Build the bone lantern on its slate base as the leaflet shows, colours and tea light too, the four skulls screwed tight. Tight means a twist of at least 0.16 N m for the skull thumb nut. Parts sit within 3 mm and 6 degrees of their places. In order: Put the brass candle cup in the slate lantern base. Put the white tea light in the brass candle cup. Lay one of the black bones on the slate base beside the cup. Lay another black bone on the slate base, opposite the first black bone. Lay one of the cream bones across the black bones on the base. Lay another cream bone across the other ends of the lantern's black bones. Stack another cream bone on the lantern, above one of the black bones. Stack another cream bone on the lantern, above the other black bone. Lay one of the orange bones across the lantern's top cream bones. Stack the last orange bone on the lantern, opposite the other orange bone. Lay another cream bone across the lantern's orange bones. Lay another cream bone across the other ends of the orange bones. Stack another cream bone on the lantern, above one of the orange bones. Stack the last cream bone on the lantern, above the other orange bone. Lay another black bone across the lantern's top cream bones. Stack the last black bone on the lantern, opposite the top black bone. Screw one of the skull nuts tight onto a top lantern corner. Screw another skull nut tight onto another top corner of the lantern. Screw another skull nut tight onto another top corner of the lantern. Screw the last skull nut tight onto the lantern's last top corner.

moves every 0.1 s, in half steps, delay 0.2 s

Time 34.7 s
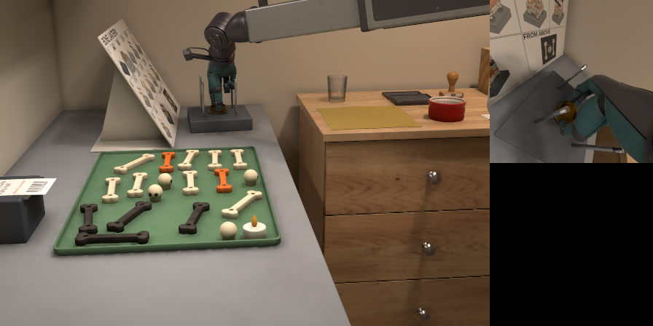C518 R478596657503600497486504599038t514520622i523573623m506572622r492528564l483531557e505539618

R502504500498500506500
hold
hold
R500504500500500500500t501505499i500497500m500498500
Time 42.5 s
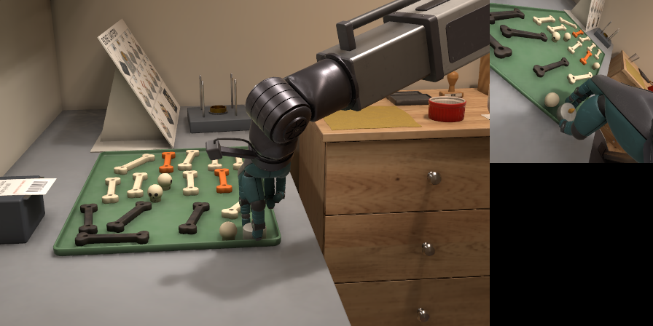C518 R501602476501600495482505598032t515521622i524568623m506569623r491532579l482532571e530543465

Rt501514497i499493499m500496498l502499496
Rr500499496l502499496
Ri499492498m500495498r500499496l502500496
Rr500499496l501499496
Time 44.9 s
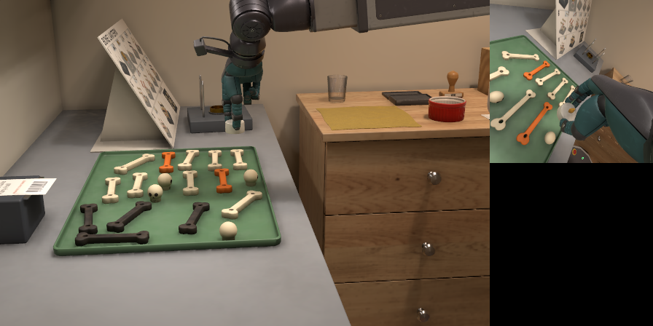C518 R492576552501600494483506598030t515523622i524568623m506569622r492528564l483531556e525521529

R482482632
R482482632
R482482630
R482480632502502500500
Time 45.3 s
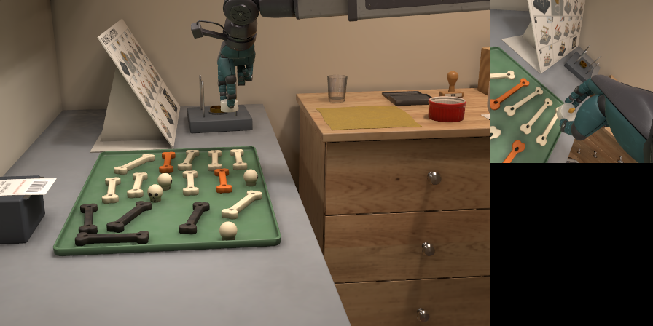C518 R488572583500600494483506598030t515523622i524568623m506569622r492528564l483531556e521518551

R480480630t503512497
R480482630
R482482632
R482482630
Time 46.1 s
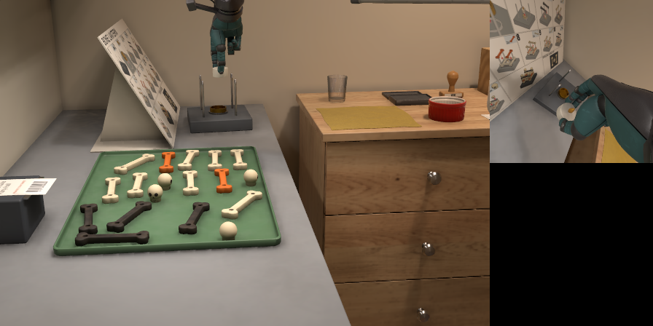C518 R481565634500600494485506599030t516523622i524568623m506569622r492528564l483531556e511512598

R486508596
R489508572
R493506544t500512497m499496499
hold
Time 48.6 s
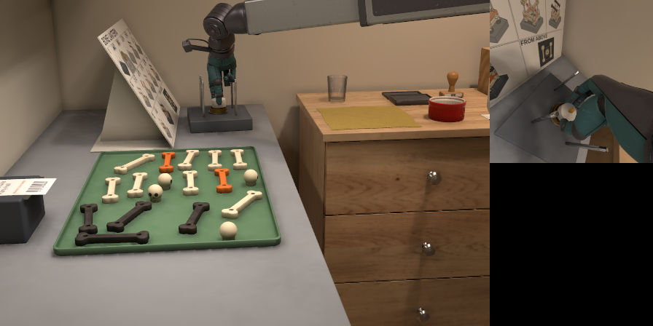C518 R478592657507600494486507599030t515523622i524568623m506569622r492528564l483531556e503535619

R496502498498500500500
R498504500500500504500
R502508500500500510500
R504512502498500512500
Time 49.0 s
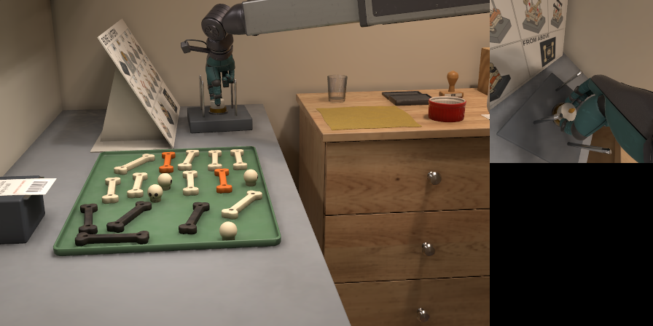C518 R478592657506600494486507599030t515523622i524568623m506569622r492528564l483531556e502535619

R506512502498500512500
hold
hold
hold
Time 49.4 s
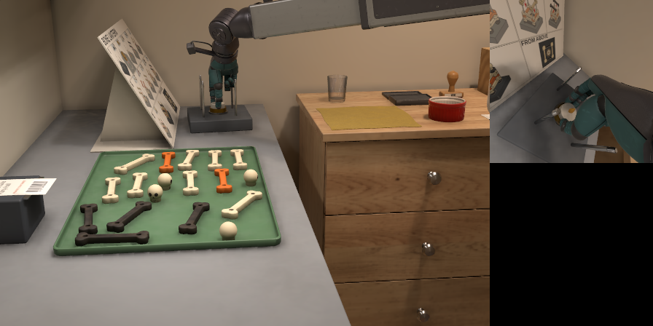C518 R478594657499600493486507599030t515523622i524568623m506569622r492528564l483531556e507537619

Rt501509498i499494499m501497499
Rt500503500i500498500m500499500r500500499
Rt500499500i500501500m500501500r500500499
Rr499500500
Ri500501500m500501500r499500500
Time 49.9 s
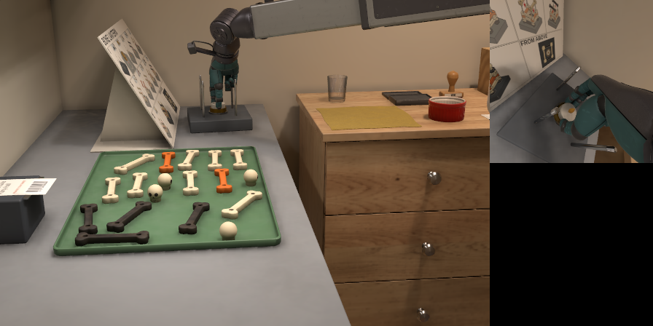C518 R478594657499600493486507599032t515522622i524569623m506569622r492528564l483531556e507537619

Rt500499500i500501500m500502500r500501500
Rt500497500i500504500m500504500r501500500
Rt500493500i500510500m500509501r500500503l500500503
Rt500495500i499511500r499501506l500500508
Rt500498500i499507500m500504501r499501506l500500507
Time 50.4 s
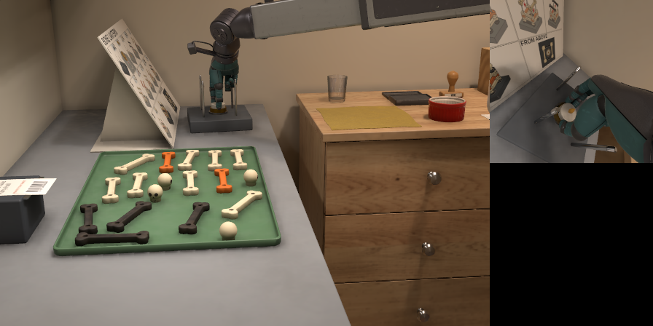C518 R478594657499600493486507599036t515520622i524571623m506572622r493529565l483531556e507537619

Ri499501500m500501500l500501509
Rr500502505
Rr500502505l500501505
Rr500501503l500502505
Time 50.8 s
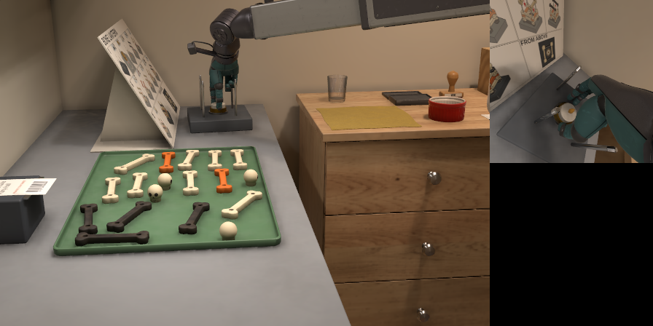C518 R478594657499600493486507599047t515517622i523579623m506578623r492530573l482531565e507537619

Rr500501502l500501502
Rr500500502l500501502
Rl500500502
R500496500
R500474500
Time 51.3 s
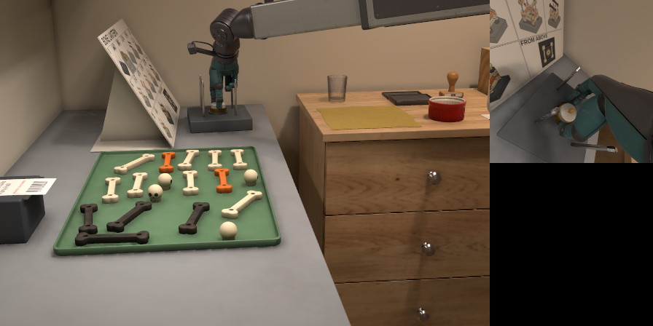C518 R478594657499600493486507599046t515517622i523579623m506578623r492531578l482532570e507537619

R500448500
R500420500
R500404498t500501500m500498500
R500414488500496500500t500504500i500496500m500495500
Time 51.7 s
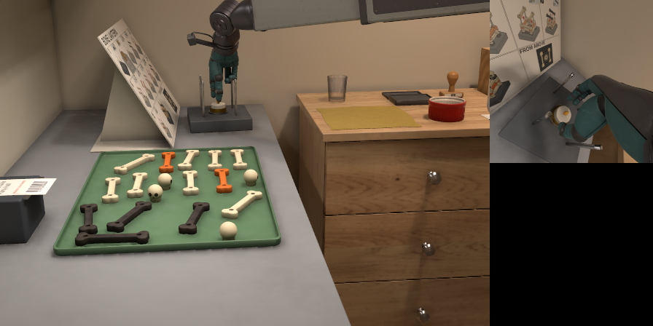C518 R478584657499600493486507599046t515517622i523579623m506578623r492531578l482532571e507528619

R500434472500492500500t500508500i500493500m500491500
R497462442500488500500t500510500i500490500m501489500
R494482414500482500500t500510500m501495500
R494498392500476500500t500503500i500493500m500496500
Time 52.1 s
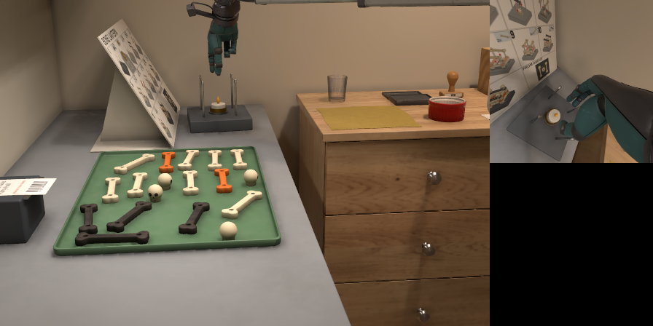C518 R478569648499600493479506598029t515525622i523571623m506568623r492531578l482532571e508516613

R494506376500472500500t500503500
R496516372502472500500t501503498i500496499m500496499r500500499l501500499
R496522370502472500500t500501500i500499500m500499500l500501500
R494524372500472500500t500501500
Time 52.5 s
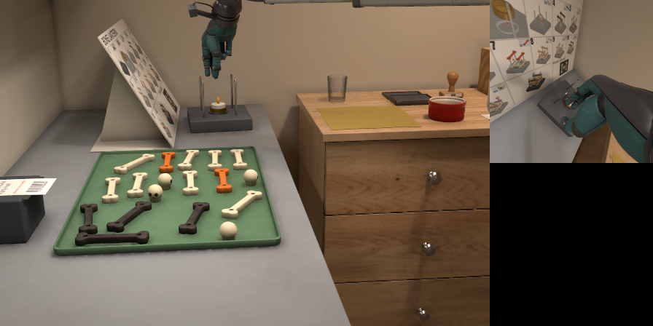C518 R477570625500600494462505593022t515529622i523565623m506566623r492531578l482532570e513517592

R494526374500472500500
R494526372500472500500
R494526374500472500500i500501500
R494526374498470500500
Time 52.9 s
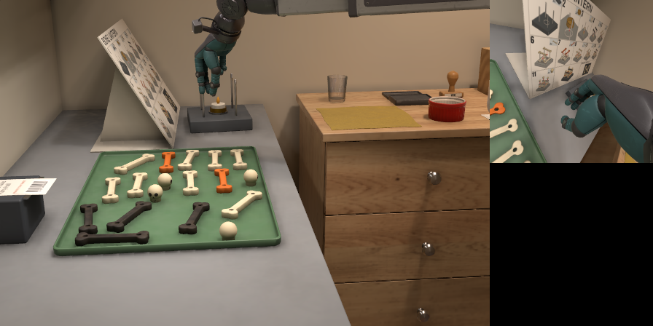C518 R476575598501600496444504583021t515529622i523565623m506565623r492531578l481533570e518521570

R494526372498470500500
R494526372500472500500i500499500
R494526372500472502500i500499500
R494526374498472502500
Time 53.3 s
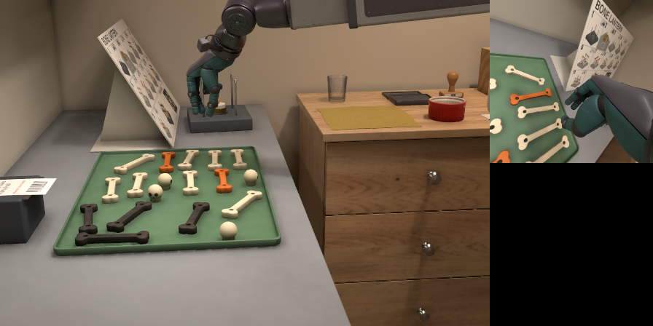C518 R475581570502600498428503569021t515530622i523566623m506565623r492531578l481533570e521526550

R494524374498472500500
R494526374500472500500i500501500
R492526372500470502500i501500500
R494526372498470502500
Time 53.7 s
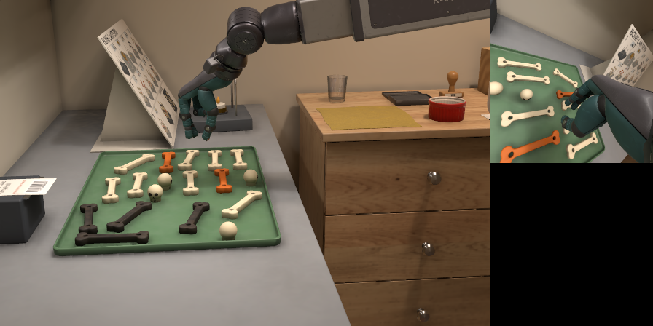C518 R474586543502600499415502553021t515530622i523565623m506565623r492531578l481533570e523530532

R494526372498472500500
R494526372498472500500i500501500
R492524374498472502500
R494522384498474502500i499500500
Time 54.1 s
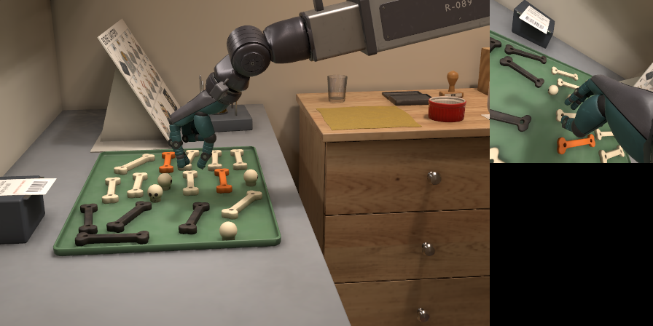C518 R473592512501600500405501532021t515530622i524566623m506565623r492531578l481533570e524535513

R494520398498476502500
R495516422498482500500
R495512446498488500500
R496506472
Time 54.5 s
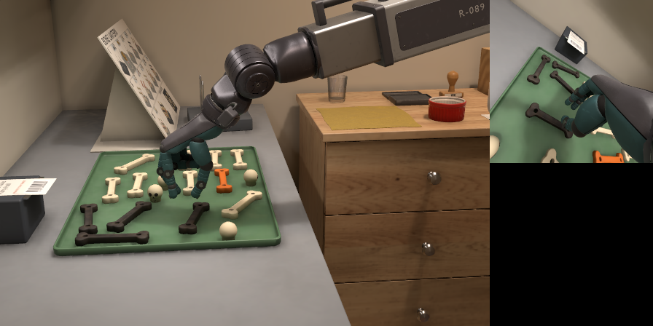C518 R472596494500600500402500518021t515530622i523566623m506565623r492531578l481533570e524539499

Ri500501500
R498500502498498500500
Ri501500500
R500500502i500499500
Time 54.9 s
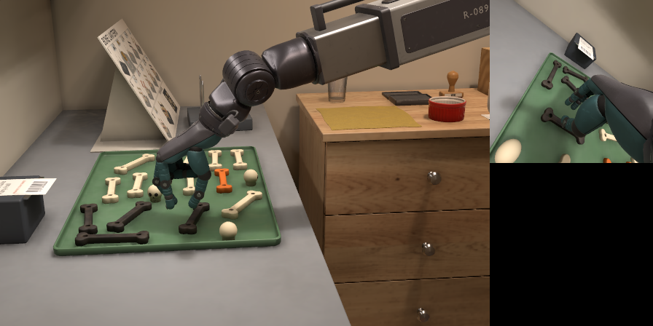C518 R472597490500600500401500515021t515530622i523566623m506565623r492531578l481533570e523539497

R502502502
R510510504
R520518506i500501500
R520522506
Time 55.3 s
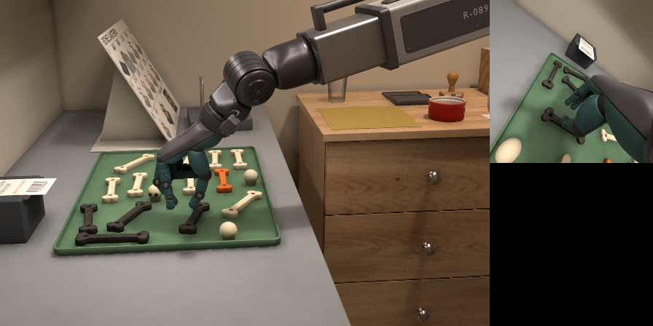C518 R473598490500600499401500515020t515530622i523565623m506565623r492531578l481533570e524540497

R512522504
R504522504i500499500
R500522504i500499500
hold
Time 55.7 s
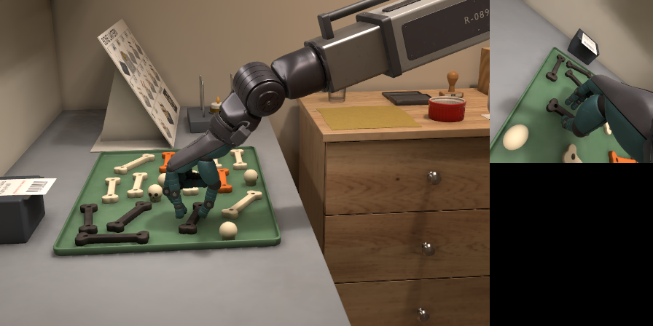C518 R476602490500600500401500515021t515530622i524566623m506565623r492531578l481533570e527544497

R500504502i500501500
hold
Rt500504500i500494499m500496500
Rt500505500i500492499m500495500
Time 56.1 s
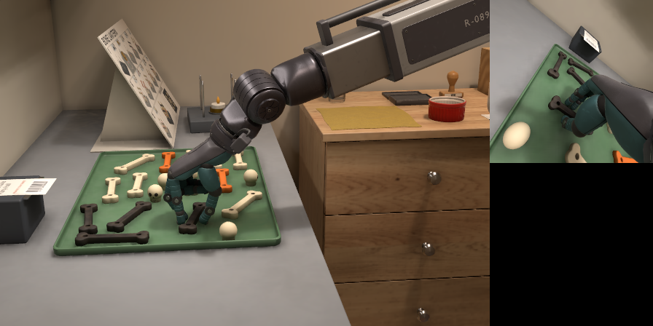C518 R476604491500600499401500515021t515530622i524566623m506565623r492531578l481533570e527545498

Rt500505500m500495500
Rt500505500i500495499m500495500
Rt500499500i500501500m500495500
R498500502i500501500m500494500
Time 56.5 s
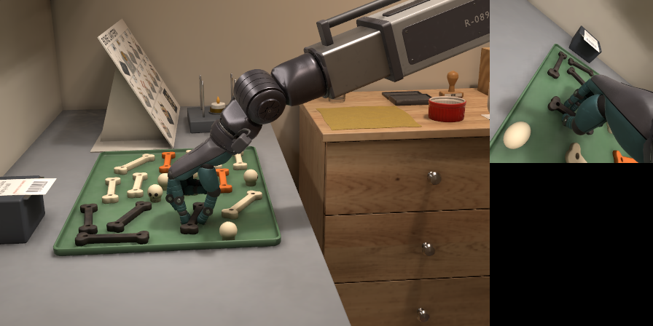C518 R476604491500600499401500515011t515533622i524559622m506560623r492531578l481533570e527545498

Rt500505498i499497499m500498498l501500500
Rt501511497i499495499m500497498r500499496l501499497
Rt501514495i499494498m500497497l502499496
Rt501512496i499495499r500499496
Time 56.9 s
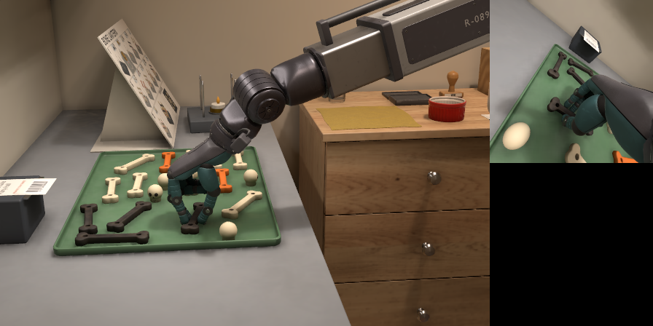C518 R476604491500600499401500515009t515534622i523558622m506559623r492531576l482532569e527545497

Rm499495498r500499496l502500496
Rt501510497r500499496l501499496
Rr500499496
Rr500499496l501499496
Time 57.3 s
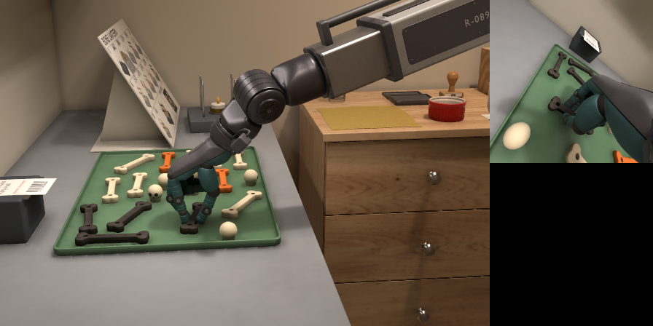C518 R476604491500600499401500515009t515535622i523558622m506559623r492530573l483531564e527545497

Rr500499496l501500496
R500486504
R500462508500498500500r500499496l500500497
R498446526r500499496
R497450552502498500500
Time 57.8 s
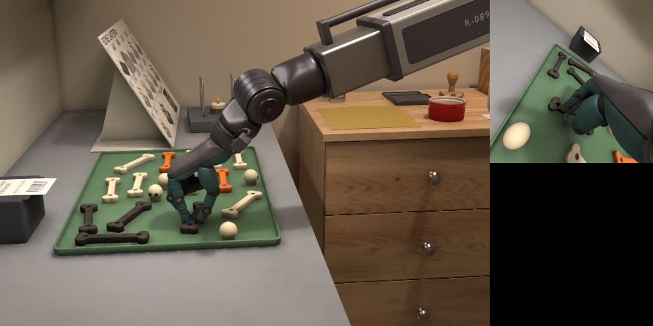C518 R476602491500600499401500514009t515534622i523558622m506559623r492529568l484531559e527542498

R495458580500496500500
R494466606500496500500r499501498l501501499
R494470622500494500500
R494472630500494500500
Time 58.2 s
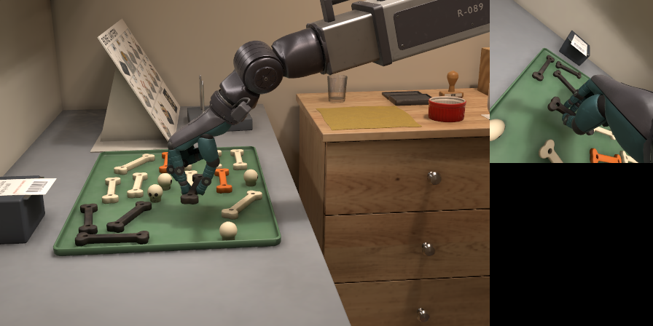C518 R475592503500600500401500512009t515534622i523558622m506559623r492528565l483530557e527535511

R494472628500494500500
R492472630502496500500
R492474628502496500500
R494472630502494500500
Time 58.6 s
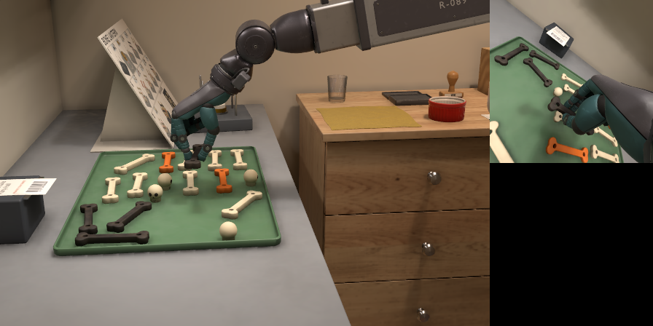C518 R474586530500600499400500508009t515534622i523558622m506559623r492529565l483531556e526530534

R494472630502494500500
R494474630502494500500
R494472628
R494472630500496500500
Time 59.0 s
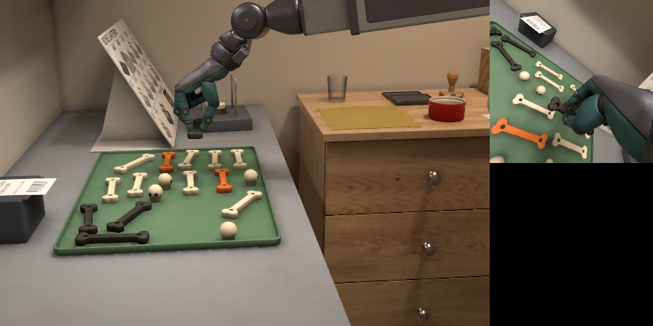C518 R473580557500600500400500503009t515534622i523558622m506559623r492529565l483531556e524525557

R494472628500494500500
R494472628502494500500
R494474628502494500500
R494472630
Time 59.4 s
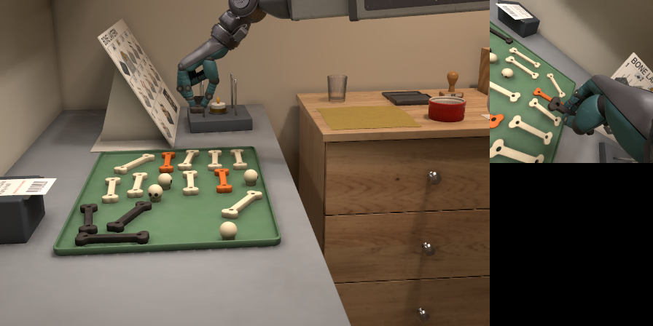C518 R472573588500600500400500499009t515534622i523558622m506559623r492529565l483531556e522520582

R492476630500496500500
R492480630500494500500
R494488632502494500500
R494494630502494500500
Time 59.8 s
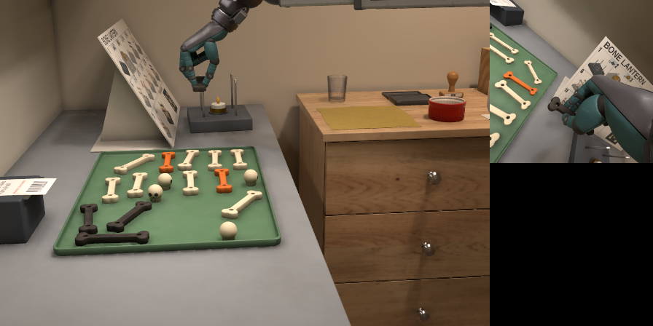C518 R470569612500600499400500495009t515534622i523558622m506559623r492529565l483531556e518516607

R494500624
R494506616502496500500
R496510594502496502500
R497510570500496500500
